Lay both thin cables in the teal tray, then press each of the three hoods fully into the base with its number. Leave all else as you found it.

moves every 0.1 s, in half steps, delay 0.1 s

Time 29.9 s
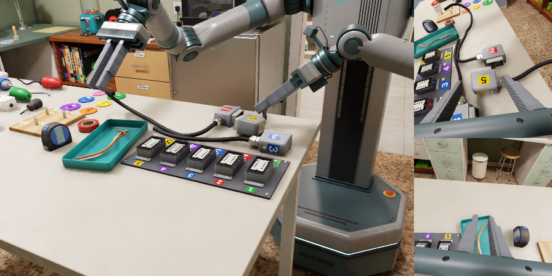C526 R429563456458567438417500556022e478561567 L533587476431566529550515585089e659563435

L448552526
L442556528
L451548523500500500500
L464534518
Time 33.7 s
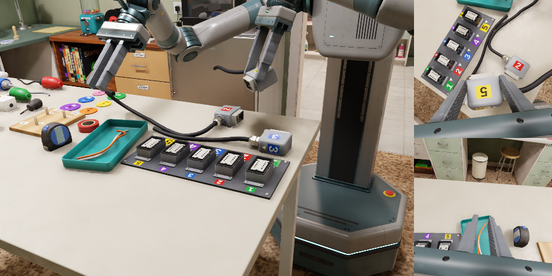C526 R429563456458567438417500556022e478561567 L526566475469593482474509596072e617527445

L519500487511454477500e474444521
L521500488513454477500e480440519
L523500489513454477500e485446517
L522502491515454478500e484448519
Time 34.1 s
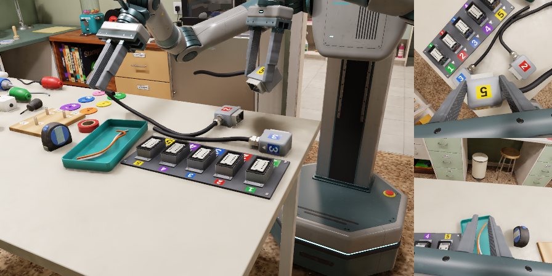C526 R429563456458567438417500556022e478561567 L529567472486598483451509587072e613518448

L522500491516454481500e486466515
R506498501 L522500491518454482500e489468514
R522496504502494501500 L524500492519454483500e492470512
R547496509502486501500 L523500493521454484500
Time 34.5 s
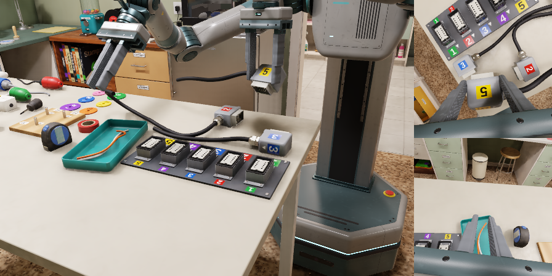C526 R429563456459567438417500555022e478561568 L532568471501600490432508573072e612512451

R584492518504474500500 L523502493520454485500
R618492526507464499521 L523500493522456486500e500502500
R643492531509456500500 L525502494523456489500e505506494
R654492534511452501540 L525500494523454489500
